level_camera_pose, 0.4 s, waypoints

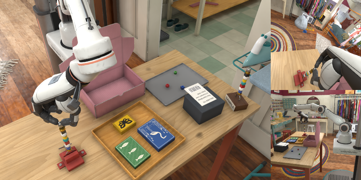R -227 588 479, 0 100 0, -97 0 23, 0, tips 25 49 154, 26 79 157, 9 63 93, -14 59 83, -31 58 75. Base. Camera 782, 0 68 73, 100 0 0
R443647370500600500403500523000t500500500i500500500m500500500r500500500l500500500 B500500500

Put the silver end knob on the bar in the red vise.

R444648370500600500403500523000t501504498i501496498l501499500
